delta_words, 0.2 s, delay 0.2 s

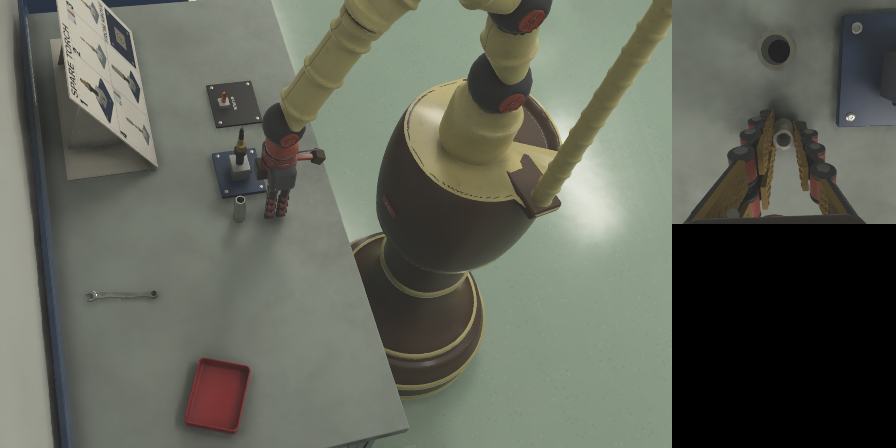R 66 1405 924, 0 100 0, -27 0 96, 17. Base. Camera 1432, 12 84 53, 99 -14 0

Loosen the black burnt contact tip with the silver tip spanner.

R down 1 away 1 tipaway 0 open 19 B500500500
